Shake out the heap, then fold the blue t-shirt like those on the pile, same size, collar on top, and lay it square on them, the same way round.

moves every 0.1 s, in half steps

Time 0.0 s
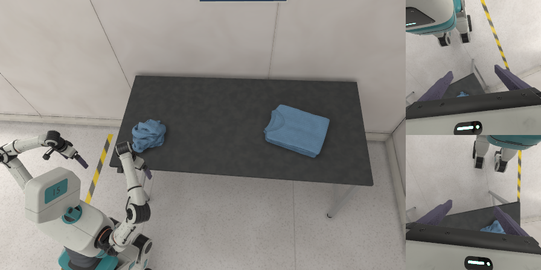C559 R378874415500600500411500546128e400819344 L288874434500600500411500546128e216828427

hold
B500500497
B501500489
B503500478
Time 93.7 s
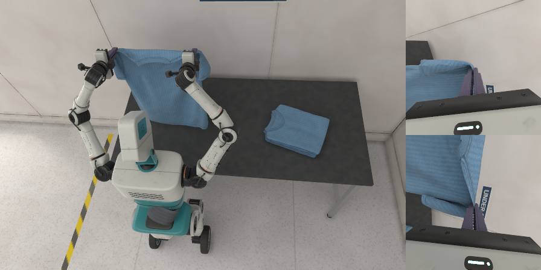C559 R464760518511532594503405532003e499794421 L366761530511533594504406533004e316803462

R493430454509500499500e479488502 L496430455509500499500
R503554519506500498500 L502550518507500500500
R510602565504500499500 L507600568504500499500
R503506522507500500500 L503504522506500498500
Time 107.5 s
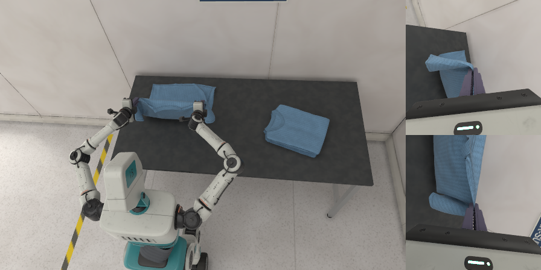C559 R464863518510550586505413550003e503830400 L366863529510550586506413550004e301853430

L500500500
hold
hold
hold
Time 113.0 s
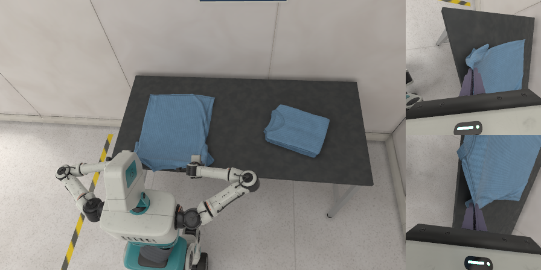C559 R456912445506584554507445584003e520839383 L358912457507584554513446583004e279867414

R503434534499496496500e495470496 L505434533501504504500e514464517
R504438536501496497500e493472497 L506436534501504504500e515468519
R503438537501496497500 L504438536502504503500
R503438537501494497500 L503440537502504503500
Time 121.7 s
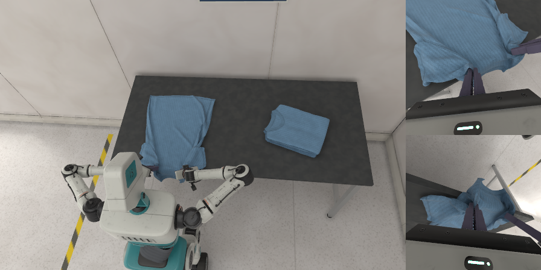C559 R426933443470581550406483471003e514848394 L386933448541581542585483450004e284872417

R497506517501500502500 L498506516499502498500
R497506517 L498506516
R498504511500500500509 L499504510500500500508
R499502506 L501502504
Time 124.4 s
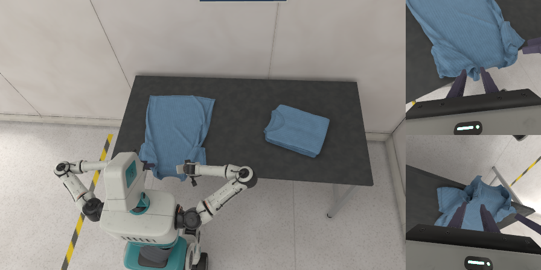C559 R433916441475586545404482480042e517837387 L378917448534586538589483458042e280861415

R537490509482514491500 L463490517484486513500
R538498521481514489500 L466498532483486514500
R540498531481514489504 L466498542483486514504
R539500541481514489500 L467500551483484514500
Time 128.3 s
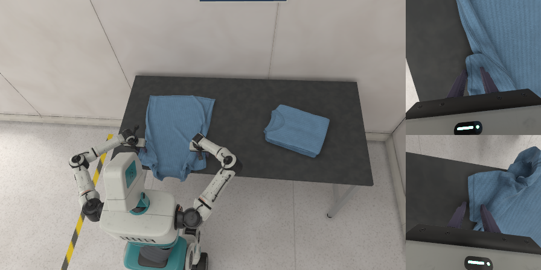C559 R458939469501599514401499511043e501842406 L358938482503599514599499488041e296864427

L497508499
hold
R502506499499500498492 L497508499499500503495
hold
hold
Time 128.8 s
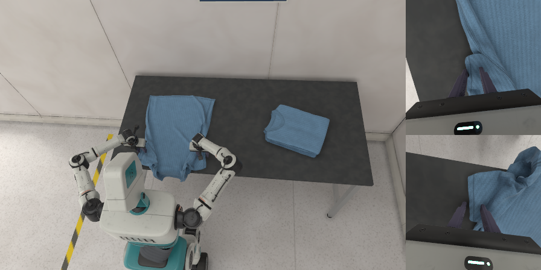C559 R458939469501599514401500511038e501842406 L358938482503599515599499488036e297864427

hold
L497508499498500501497
L497508499498500501496
R502506499499500498493 L497508499499500503495
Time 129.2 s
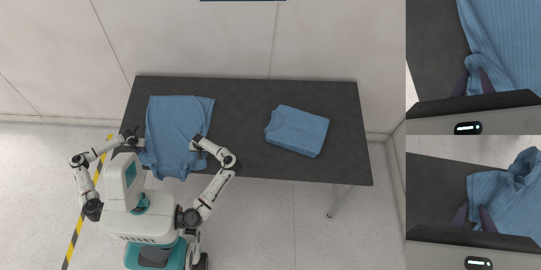C559 R458939469501599514401500511035e501842406 L358938482503599514599498488032e297864427

hold
hold
hold
R502506499499500498493 L496508498498500501493
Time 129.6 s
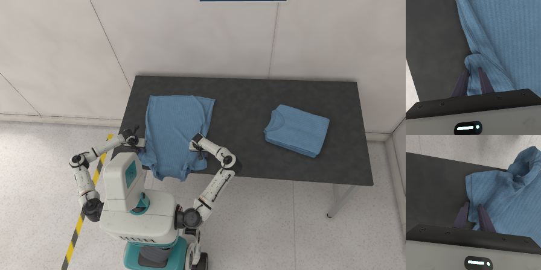C559 R458939469501599514401500511022e501842406 L358938482503599514599499488022e297864427

hold
hold
hold
R503506498500500500493 L497508499499500503492
hold
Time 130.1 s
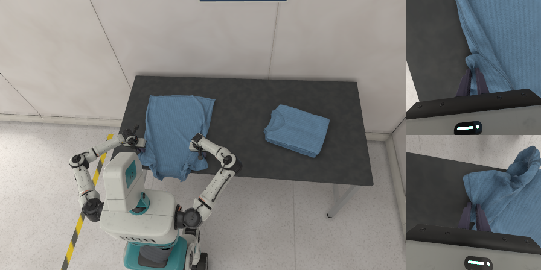C559 R458939469501599514401500511015e501842406 L358938482503599514599499488014e297864427

hold
hold
R502506499499500498494 L497508499498500501494
hold
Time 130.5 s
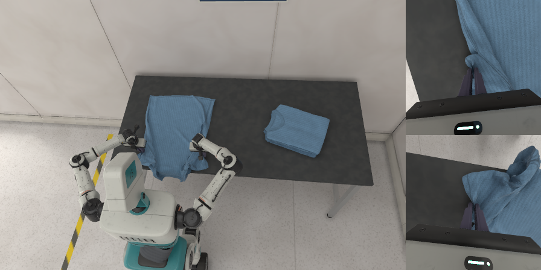C559 R458939469501599515401500511008e501842406 L358938482503599514599499488007e297864427

R502506499499500498497
hold
L497508499501498502495
hold
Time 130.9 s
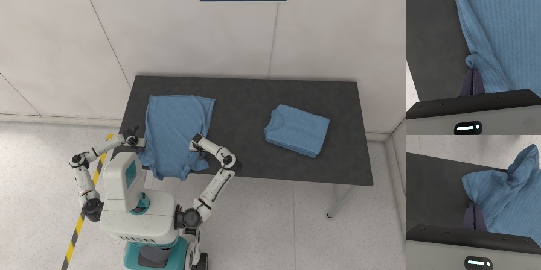C559 R458939469502599514401500511004e501842406 L358938482503599514599499488004e297864427

hold
hold
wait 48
L502478499
L507450500
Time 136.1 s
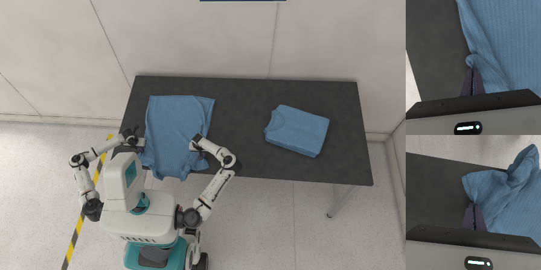C559 R458939469502599514401500511004e501842406 L359935481502599514599499488004e297863427

L516440502
L520444501
L526450499499500498500
L532454501499500496500
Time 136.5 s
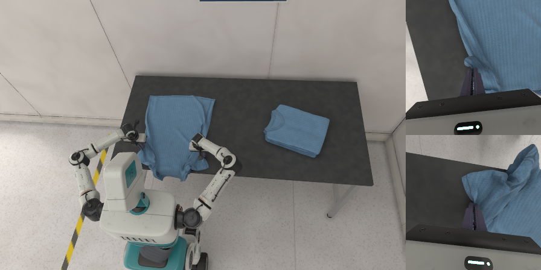C559 R458939469502599514401500511004e501842406 L363923481503599514599498488004e299858429

L542458501498500494500
L547462502498500494500
L550472500498500494500
L552482499498500494500
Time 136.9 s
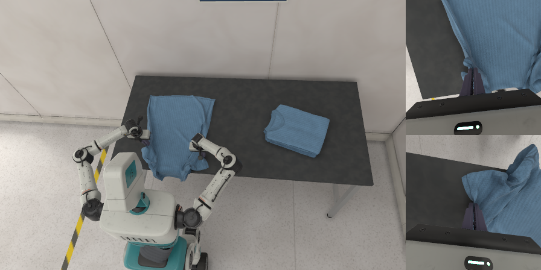C559 R458939469502599514401500511004e501842406 L374915481508599513599494488004e305855432

L555492500500500493500
L559502499500502493500
L561510498500500493500
L563512497
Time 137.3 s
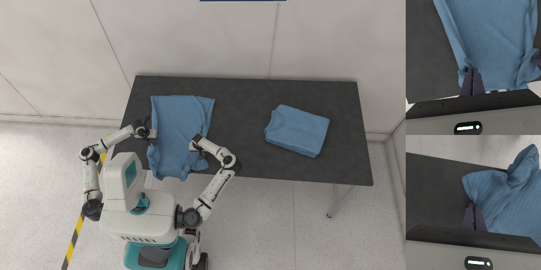C559 R458939469502599514401500511004e501842406 L387916481513598513599489488004e313856434

L561514498501500494500
L558516497500500493500
L551520497498500494500
L547526498499500496500
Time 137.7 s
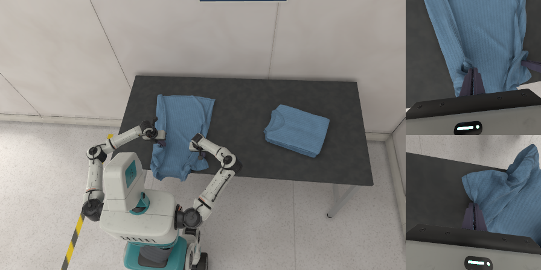C559 R458939469502599514401500511004e501842406 L399920480516598512598485488004e322858436

L544532497
L542538498501500497500
L538542499499500496500
L531544499499500496500
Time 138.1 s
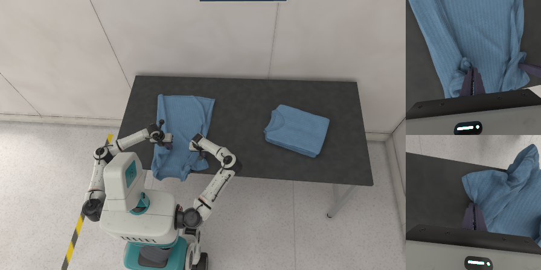C559 R458939469502599514401500511004e501842406 L408928480518598511598483489004e329863437

L519526499
L507508500
hold
L500500500
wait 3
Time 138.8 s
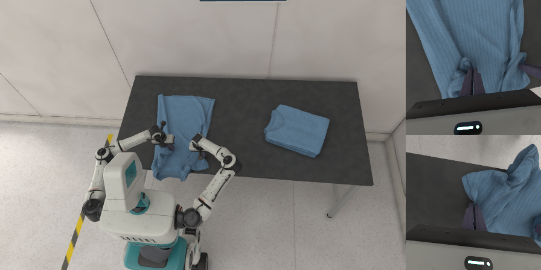C559 R458939469502599514401500511004e501842406 L410931479519597512598482489004e330864436

L486510507
L473520513
L474520512
L482514509500500500510
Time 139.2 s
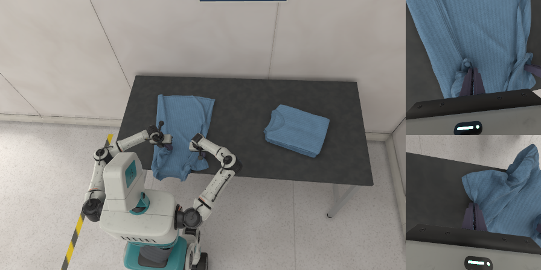C559 R458939469502599514401500511004e501842406 L405933481519597511598482489004e327866436

L491508504500500500508
hold
hold
L501500502500500500510
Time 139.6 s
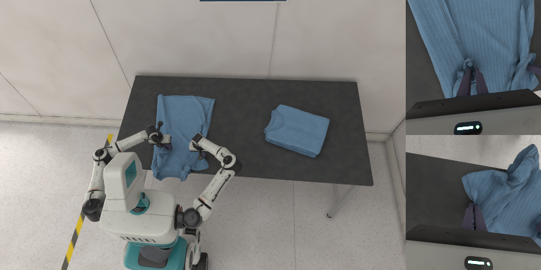C559 R458939469502599514401500511004e501842406 L404934482519597512598482489012e326866436

hold
hold
hold
L500500500500500500511
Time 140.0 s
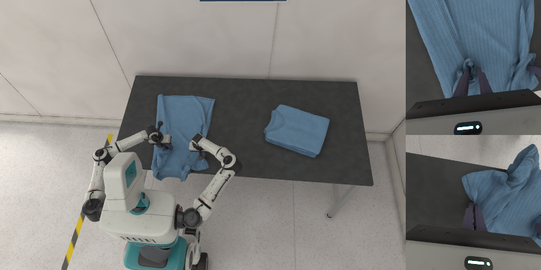C559 R458939469502599514401500511004e501842406 L404934482519597512598482488024e326866436

L500498500
hold
hold
hold
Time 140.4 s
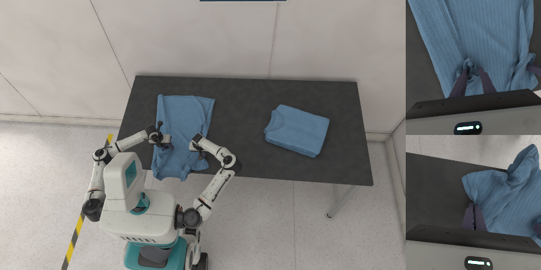C559 R458939469502599514401500511004e501842406 L404934482519597512598482488035e326866436

L498470501500500500503
L497440502500500500505
L496432501
L493440500
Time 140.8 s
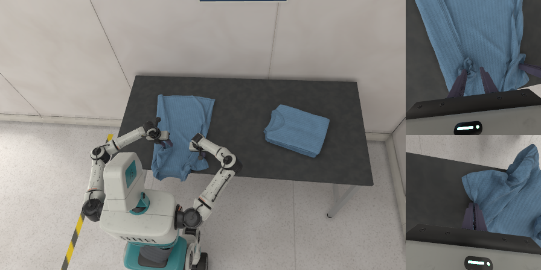C559 R458939469502599514401500511004e501842406 L403922482520597512598482489040e325861436

L488446503503500501500
L479452504506500501504
L468456507506500501500
L461458509504498499500
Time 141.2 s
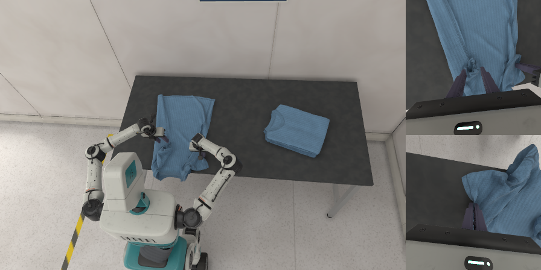C559 R458939469502599514401500511004e501842406 L398911483519597516598483488044e321856436

L450460512504498499500
L440464514506500498504
L430468513506500498500
L423472515504498499500e441484479
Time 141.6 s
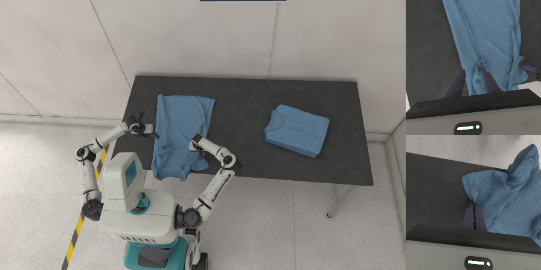C559 R458939469502599514401500511004e501842406 L383903486520596521598482488048e309853433

L417474517504498499500
L419480515506500501500
L448490508503500501500
L483498504500500500503
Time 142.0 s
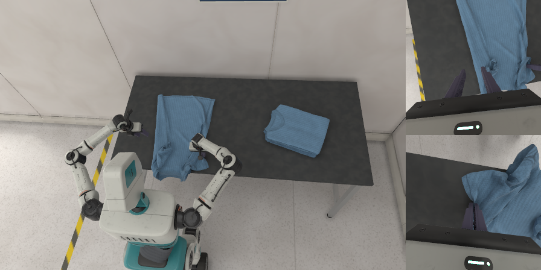C559 R458939469502599514401500511004e501842406 L369899488521595524598482488048e297851428

hold
hold
hold
hold
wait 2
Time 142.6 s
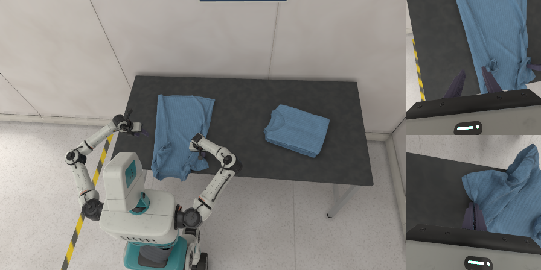C559 R458939469502599514401500511004e501842406 L370899488520595524598482488051e297851428

R498478501
R492450503
R483438504
R481442503
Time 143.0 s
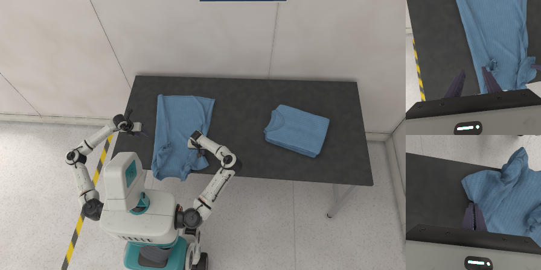C559 R456930469502599514401500511003e501838406 L370900489520595524598482488051e297851428

R474450505499500503500
R469454508501500504500
R462458508501500504500e478478507
R456460510501500504500
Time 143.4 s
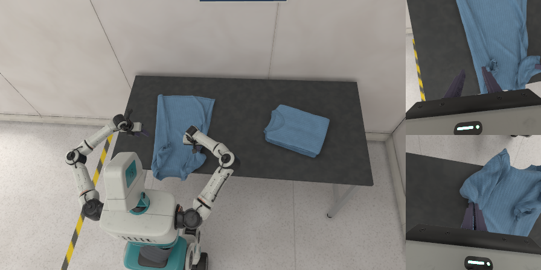C559 R450919471499599515401498511003e497833406 L370900489520595524598482488051e297851428

R452470510501500504500
R452482510501500504500
R449494510499500506500
R447502511501500504500
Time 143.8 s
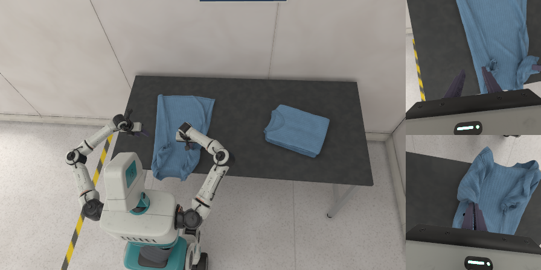C559 R439915473496599514401494512003e491832410 L370899489520595524598482488051e298851428

R445508510501500504500
R443512512501500504500
R445514510502500506500
R446518509
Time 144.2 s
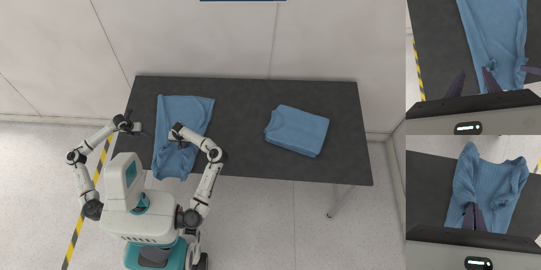C559 R426917476493599515401491512003e484835414 L370900489520595524598482488051e298851428

R451526509501500504500
R451536509502500506500e468516517
R455550508502500506500
R461554507
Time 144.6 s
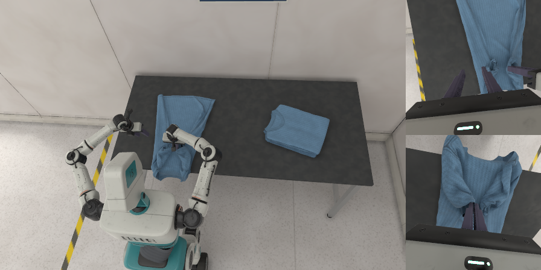C559 R415925478489598515402487512003e476839419 L370899489520595524598482488051e298851428

R476536504
R492510503501500502500
hold
hold
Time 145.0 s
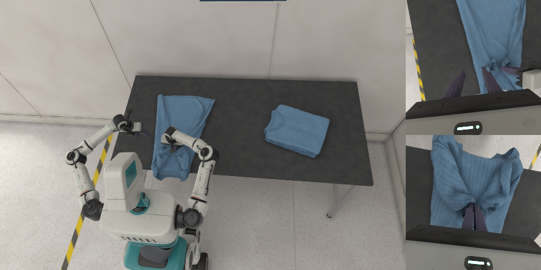C559 R412930478488598515402487512003e474842420 L370900489520595524598482488051e297851428

hold
R497512507
R496524512
R496526512
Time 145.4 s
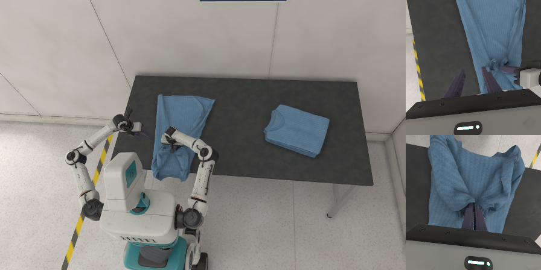C559 R412932479488598515402486512003e472844420 L370900489520595524598482488051e297851428

R497518509500500500507
hold
hold
hold
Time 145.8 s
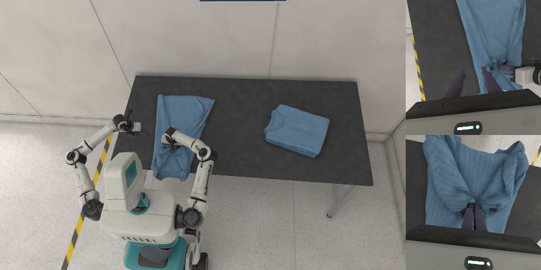C559 R411935481488598515402486512010e471846421 L370900489520595524598482488051e297851428

R501500502
hold
R500500500500500500511
hold
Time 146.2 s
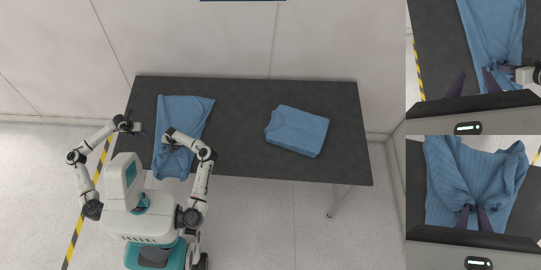C559 R411935481488598515402486512021e471846421 L370900489520595524598482488051e297851428

R500498500500500500511
hold
R500498500
R500498500
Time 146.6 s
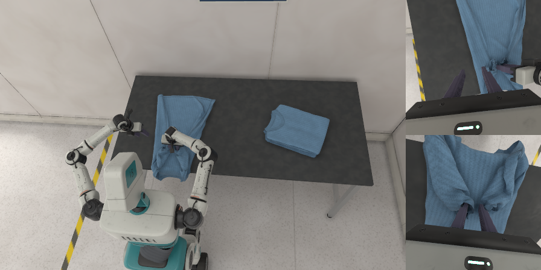C559 R411934481488598515402486512032e471845421 L370900489520595524598482488051e297851428

hold
hold
R500470500
R503440501500500500503
R504432499
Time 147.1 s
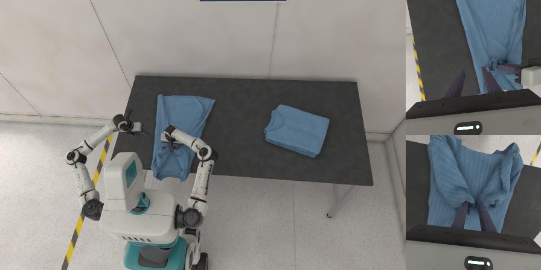C559 R412928481488598515402486512032e472842420 L370900489520595523598482488051e297851428

R503440498500500500506
R512446499502504503500
R522450500502510506507
R533454499502512506500
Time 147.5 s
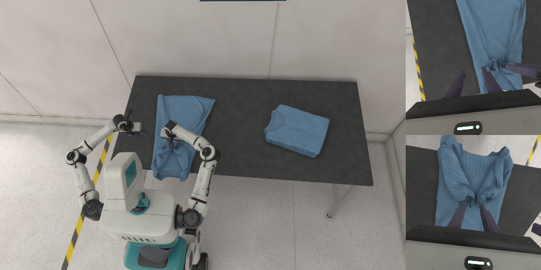C559 R414915481486598517402484515042e477836418 L370900489520595524598482488051e297851428

R548456499502510506504e546472475
R562460500502510506500
R572464500503512505504
R582468501503512505500
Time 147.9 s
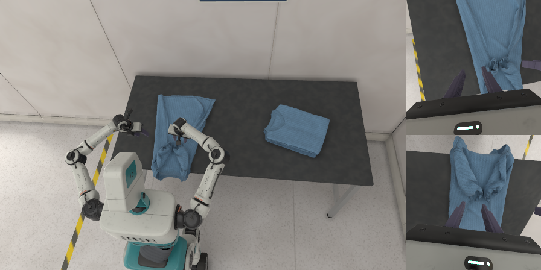C559 R428906481484596521405479523050e488831411 L370900489521595524598482488051e297851428

R582474501502510506500
R552484499501506504500
R516496499
hold
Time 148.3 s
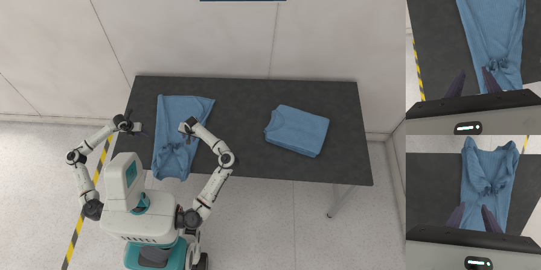C559 R439902480481596523407475527050e497831406 L370900489520595524598482488051e297851428

hold
hold
hold
R500500500497516502500
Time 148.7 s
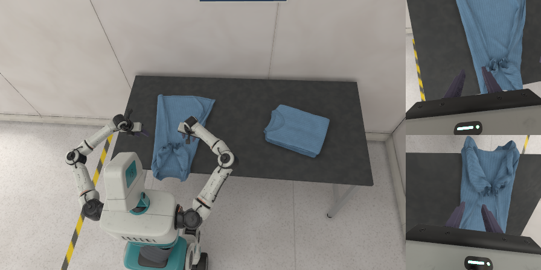C559 R439902481482596523407476529050e497831406 L370900489520595524598482488051e297851428

R500500500493530504497
R500502500493532504500
R500502500493532504500
R500502500493532504500
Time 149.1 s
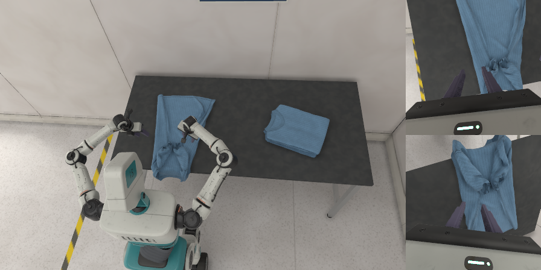C559 R439903481484596522419475553047e495830407 L370900489520595524598482488051e297851428

R499504498493534504500e489488502
R497504499493534504500
R497502499493532504500
R499506498492532506500
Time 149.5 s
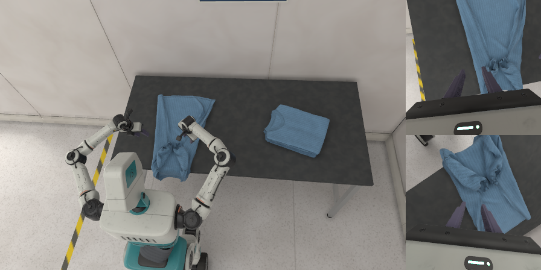C559 R439903480486597520436476573047e493829407 L370900489520595524598482488051e297851428

R497506499492532506496
R496506498493532504500
R496506498493534504495
R494506499494534506500
